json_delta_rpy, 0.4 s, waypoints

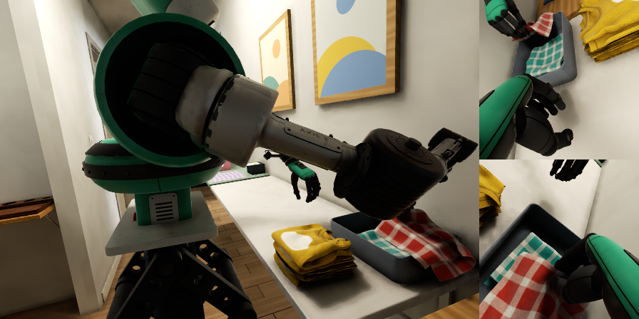R 567 -83 120, 1 -2 -100, -2 100 -2, 0, tips 16 43 123, 20 56 126, 3 54 125, -12 48 122, -28 50 110. L 446 205 107, 1 0 -100, -36 93 0, 30, tips 15 -24 124, 21 -69 125, 4 -69 126, -13 -70 121, -27 -72 109. Base. Camera 12 -543 408, 26 95 -16, 96 -27 -9

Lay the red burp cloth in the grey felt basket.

{"right": {"position": {"x": 0.3, "y": 60.6, "z": -37.6}, "rotation": {"roll": -9.4, "pitch": -0.3, "yaw": 0.5}, "thumb": {"thumb_x": 4.6, "thumb_y": 32.1, "thumb_z": -18.1}, "index": {"index_x": -0.3, "index_y": -23.2, "index_z": -11.1}, "middle": {"middle_x": 1.5, "middle_y": -10.6, "middle_z": -5.8}, "ring": {"ring_x": 0.1, "ring_y": 0.6, "ring_z": -0.1}}, "left": {"position": {"x": 0.0, "y": 0.2, "z": -0.1}, "thumb": {"thumb_x": -0.6, "thumb_y": 0.6, "thumb_z": 0.0}, "index": {"index_x": 0.0, "index_y": -0.1, "index_z": 0.0}, "middle": {"middle_x": 0.0, "middle_y": 0.1, "middle_z": 0.0}, "ring": {"ring_x": 0.0, "ring_y": -0.1, "ring_z": 0.0}, "little": {"little_x": -0.8, "little_y": 0.5, "little_z": 0.0}}, "base": {"forward": 0.1, "left": -0.2, "turn_left": 0.0}}
